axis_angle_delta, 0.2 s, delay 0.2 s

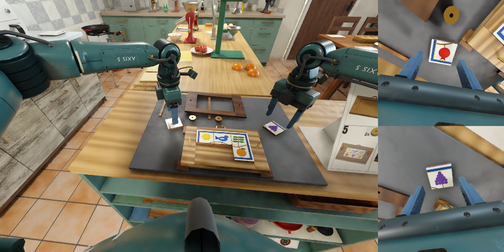R 524 -286 68, 0 1 -100, -80 -59 0, 69. L 532 90 61, 0 -1 -100, -94 -35 0, 69. Base. Camera 112 5 403, 72 4 -69, 6 -100 0

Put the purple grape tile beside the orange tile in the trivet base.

right position: 0.2 -0.2 -0.6; rotation: 0.07 -0.59 -0.81 0.8
left position: 0.0 0.0 0.0
base: 0.0 0.0 0.0
